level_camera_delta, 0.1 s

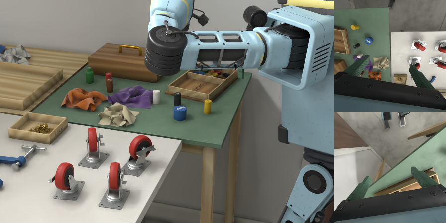R 322 788 1952, 0 100 0, -70 0 -71, 110. L 13 593 1597, -12 99 8, -51 1 -86, 110. Base. Camera 1748, 0 44 90, 100 -1 0

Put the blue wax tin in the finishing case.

R500500499 L500500499 B506506500
